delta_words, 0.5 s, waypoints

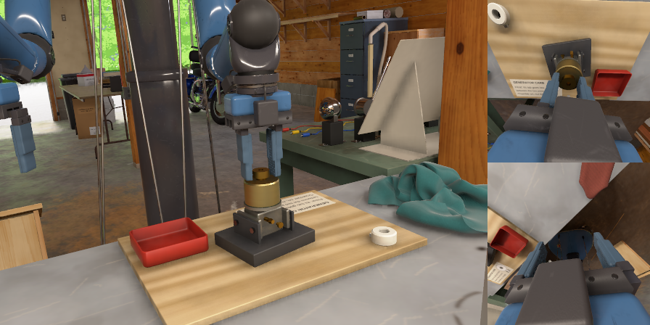R -397 153 646, 0 100 0, -99 0 11, 94. L 15 192 663, 0 100 0, -95 -1 -31, 37. Base. Camera 334, -2 26 97, 100 6 0

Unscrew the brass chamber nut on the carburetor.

R right 0 L near 1 cw 59 B500500500
